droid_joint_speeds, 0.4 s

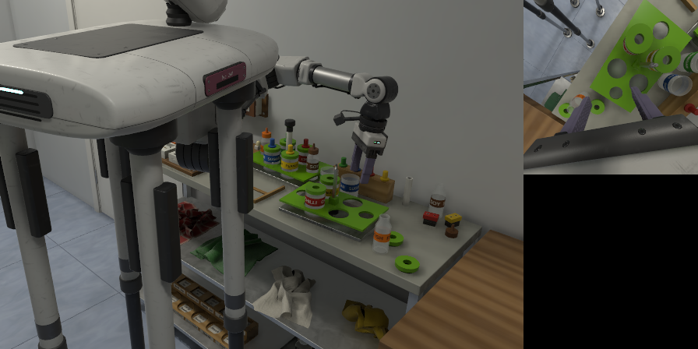R joints -5 110 82 112 62 94 -53, 478 -333 172, -8 12 -99, 82 57 0, 71. Torso joints 598. Base. Camera -710 -616 709, 82 39 -42, 44 -90 2

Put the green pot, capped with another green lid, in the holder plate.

[0.60, -0.17, 0.38, -0.57, 0.05, -0.03, -0.08, 0.35, 0.000, 0.000, 0.000, 0.000]
